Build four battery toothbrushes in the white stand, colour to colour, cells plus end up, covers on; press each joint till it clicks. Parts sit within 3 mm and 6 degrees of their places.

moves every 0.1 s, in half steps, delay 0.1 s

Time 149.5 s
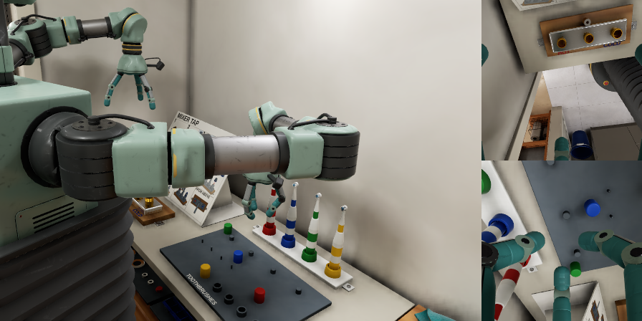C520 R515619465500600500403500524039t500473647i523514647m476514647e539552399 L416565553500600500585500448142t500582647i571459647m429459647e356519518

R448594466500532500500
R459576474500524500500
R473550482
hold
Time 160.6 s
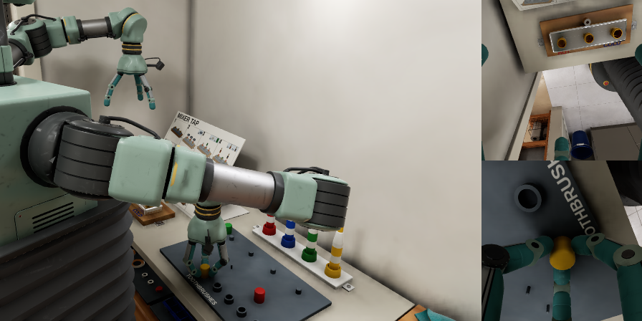C520 R487642443500600500408499540019t500483646i516509645m485509646e537570396 L416565553500600500585500448142t500582647i571459647m429459647e356519518

R501494498
R503472500
R510446500
R533420502
R562406504
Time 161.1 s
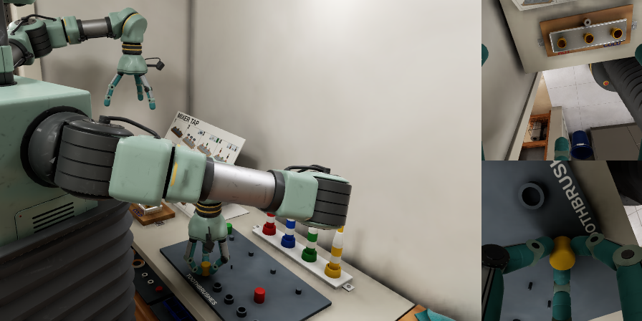C520 R488638444500600500408499540019t500483646i515509645m485509646e538566395 L416565553500600500585500448142t500582647i571459647m429459647e356519518

R587402508
R603404510
R609408512
R612412511
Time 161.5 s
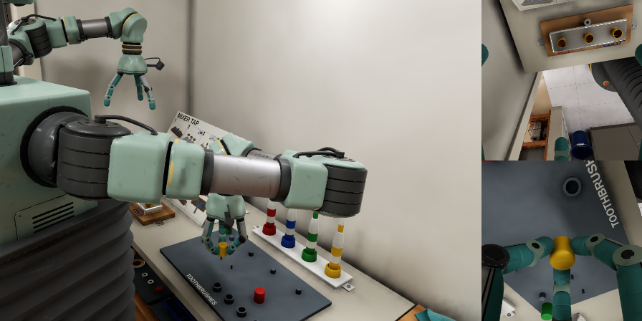C520 R501623445500600500408499540019t500483646i515509645m485509646e541556386 L416565553500600500585500448142t500582647i571459647m429459647e356519518

R613414513
R615416514
R618418513e500446480
R619420512500500497500e499450492
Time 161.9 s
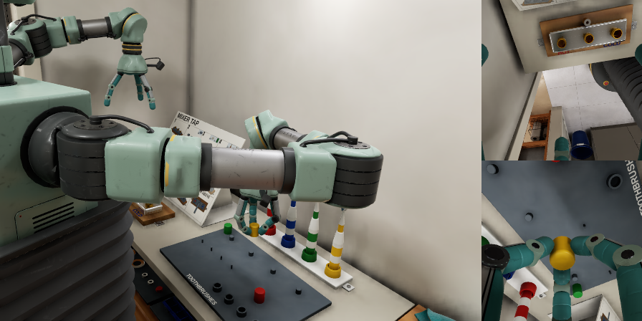C520 R520610447499600500408499540019t500483646i515509645m485509646e542548379 L416565553500600500585500448142t500582647i571459647m429459647e356519518

R620422513
R620424513
R622428514
R625432514
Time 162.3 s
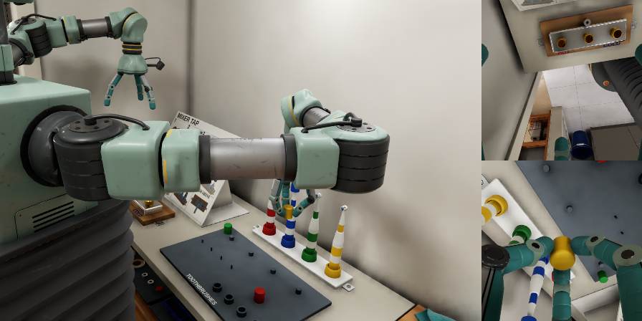C520 R539598449500600500408500540019t500483646i515509645m485509646e542541378 L416565553500600500585500448142t500582647i571459647m429459647e356519518

R628440513
R628450513
R609474512
R584496508
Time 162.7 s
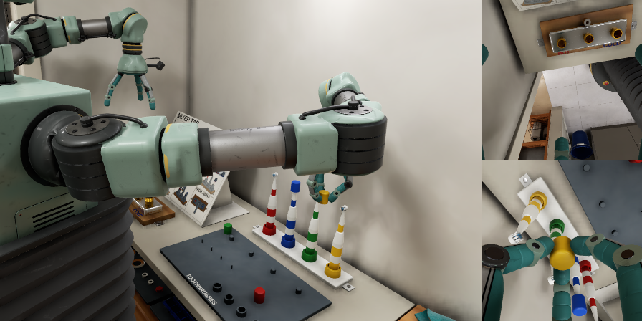C520 R559590451499600500408499540019t500483646i515509645m485509646e541536384 L416565553500600500585500448142t500582647i571459647m429459647e356519518

R550508503
hold
hold
hold
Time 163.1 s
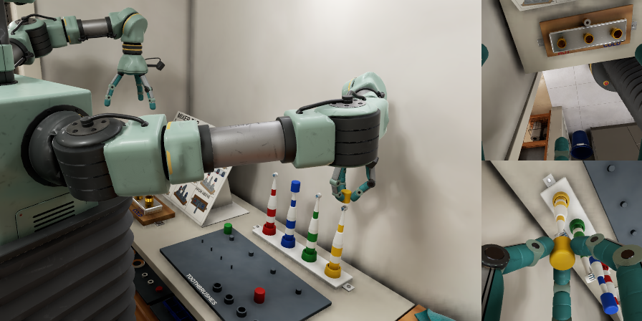C520 R568591452500600500408500540019t500483646i515509645m485509646e541536386 L416565553500600500585500448142t500582647i571459647m429459647e356519518

hold
Ri489493494m513493493
hold
hold
R496496499
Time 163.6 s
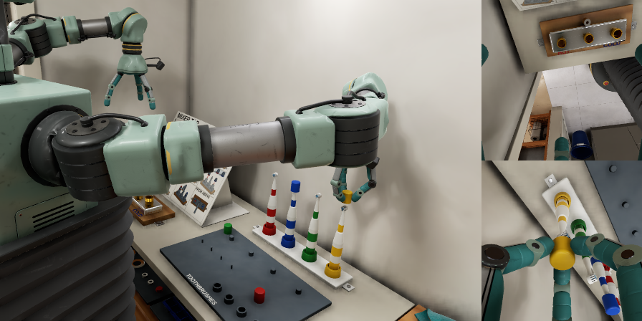C520 R568591452500600500408500540019t500483646i516509645m485509646e541536386 L416565553500600500585500448142t500582647i571459647m429459647e356519518

R494496501
hold
hold
hold
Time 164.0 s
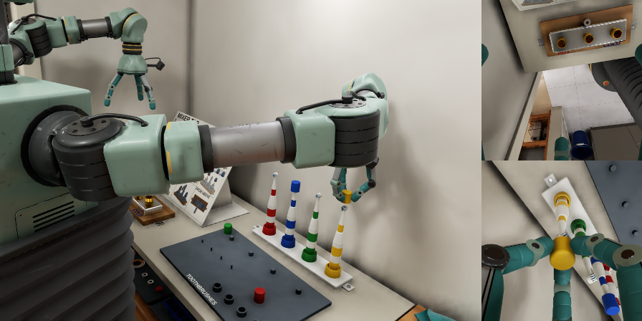C520 R568591452500600500408500540019t500483646i516509645m485509646e541536386 L416565553500600500585500448142t500582647i571459647m429459647e356519518

hold
R498500499502500501500t500513494i484491491m517490490
R500504497t500524486i471483479m530482477
R500512497t500535475i460477462m540476460
R497520498t500535474i460477460m540477459
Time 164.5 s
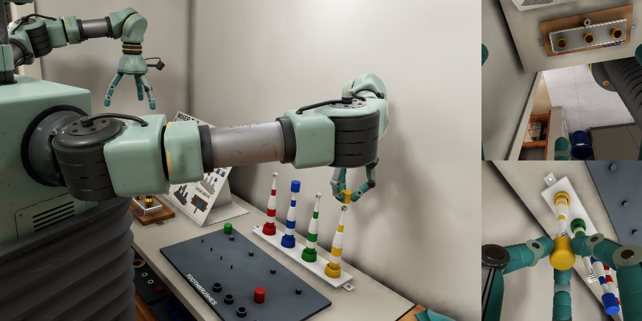C520 R568592452500600501408499540017t500483646i515509645m487508645e541537386 L416565553500600500585500448142t500582647i571459647m429459647e356519518

R497528498i460477461m539478461
R497530498t500534475
R497532498
R497530498
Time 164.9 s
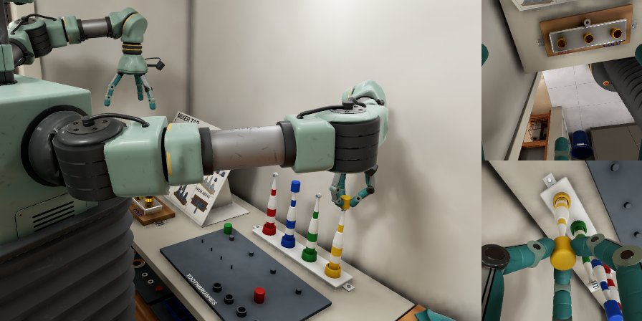C520 R568596452500600501408499540017t500484645i515510645m487508645e541539386 L416565553500600500585500448142t500582647i571459647m429459647e356519518

R497532498
R498530499
R498530499
R497534498500500500500
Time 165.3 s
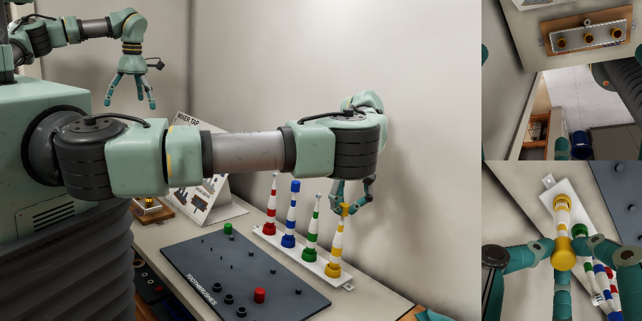C520 R568600452500600502408499540017t500485644i515510645m487509645e541542386 L416565553500600500585500448142t500582647i571459647m429459647e356519518

R500538497
R501542496
R504540495
R503536492
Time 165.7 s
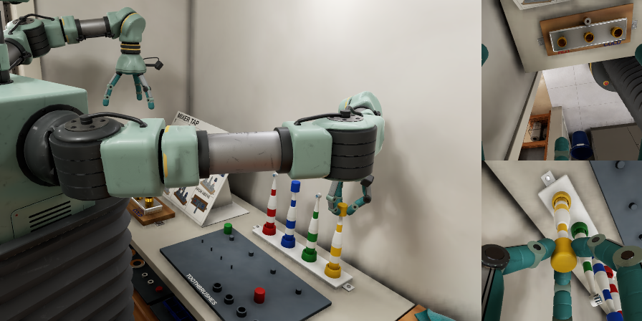C520 R567601453500600503408499540016t500485644i514510644m487509644e541542386 L415565553500600500585500448142t500582647i571459647m429459647e356519518

R503522492
R503506492
R503494492
R502486494
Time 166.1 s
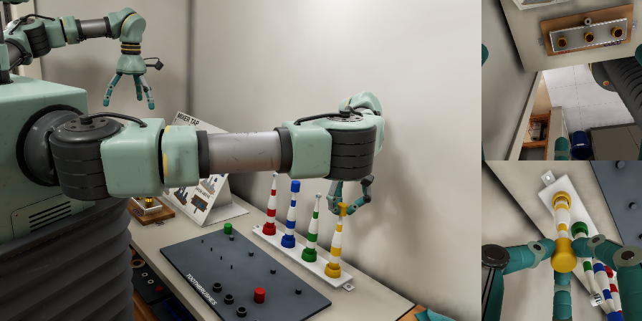C520 R568600453500600502408499540016t500485644i514511644m487509645e541542386 L416565553500600500585500448142t500582647i571459647m429459647e356519518

R499484494
R496484495
hold
hold
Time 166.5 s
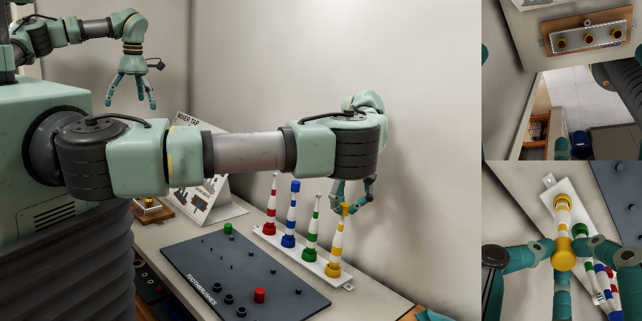C520 R568599452499600501408499540017t500485644i514510645m487508645e541541386 L416565553500600500585500448142t500582647i571459647m429459647e356519518

hold
hold
hold
R498496499
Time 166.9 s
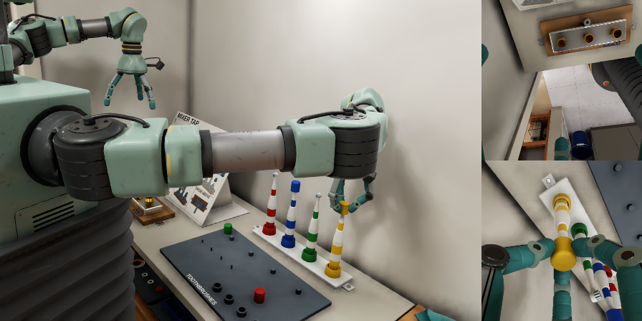C520 R568599452500600501408499540017t500485644i514510645m487508645e541541386 L416565553500600500585500448142t500582647i571459647m429459647e356519518

hold
R497496498t500523486i471482478m529483478
R498504499502500501500t500506497i492495496m508495496
R498510499t500499500i501500500m499500500
